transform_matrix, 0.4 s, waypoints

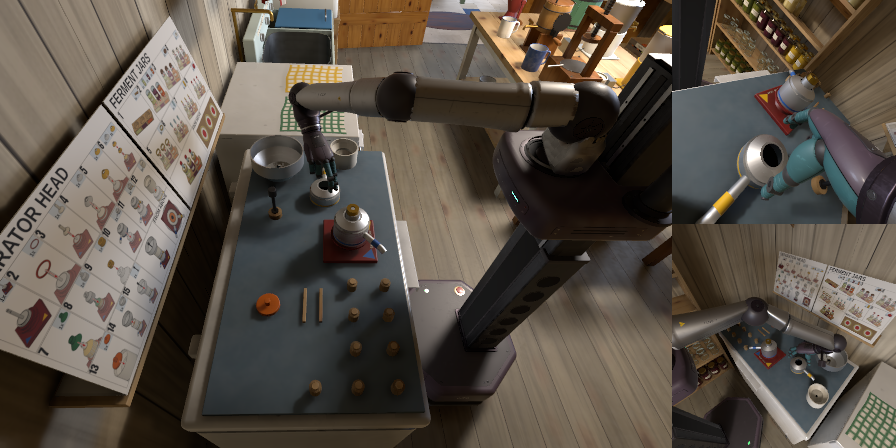R 556 -188 97, -5 11 -99, -38 92 12, 96, tips 15 -13 123, 23 106 124, 6 106 125, -10 40 66, -21 39 60. Base. Camera 562 585 801, -4 -64 -77, -100 1 4
matrix: -0.922 -0.382 -0.055 0.556 -0.386 0.916 0.110 -0.188 0.008 0.123 -0.992 0.097; gripper: 0.096; thumb: 0.015 -0.013 0.123; index: 0.023 0.106 0.124; middle: 0.006 0.106 0.125; ring: -0.010 0.040 0.066; little: -0.021 0.039 0.060
base: 0.000 0.000 0.000

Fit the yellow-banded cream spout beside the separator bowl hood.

matrix: -0.907 -0.417 -0.055 0.558 -0.421 0.901 0.107 -0.187 0.005 0.120 -0.993 0.042; thumb: 0.014 -0.013 0.123; index: 0.023 0.105 0.125; little: -0.021 0.039 0.059
